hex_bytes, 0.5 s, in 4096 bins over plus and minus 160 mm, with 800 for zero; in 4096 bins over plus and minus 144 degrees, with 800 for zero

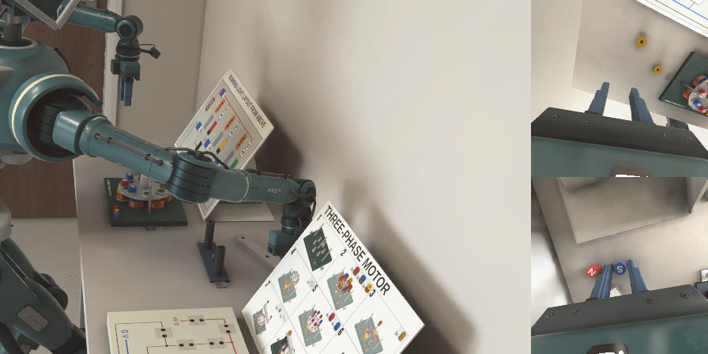R 174 874 1398, 6 95 -30, -97 -2 -26, 28. L -312 719 2051, 0 100 0, 38 0 -92, 37. Base. Camera 896, 5 41 91, 99 -13 0

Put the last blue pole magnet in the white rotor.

80E7FB7D78038017F9FF6800800800800800800AAE800800800
